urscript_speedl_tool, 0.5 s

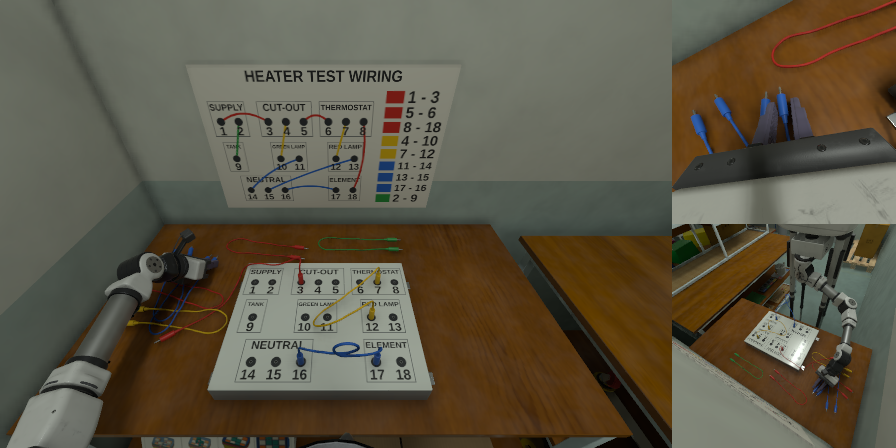R -367 598 556, 21 67 72, 96 0 -28, 20. Base. Head 0 39. Camera 614, 0 63 78, 100 0 0

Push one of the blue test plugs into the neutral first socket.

speedl(in_tool([0.000, 0.000, 0.000, 0.00, 0.00, 0.00]), a=5)
rq_move(255)
set_base([0.000, 0.000, 0.000])
set_head([0.00, 0.00])
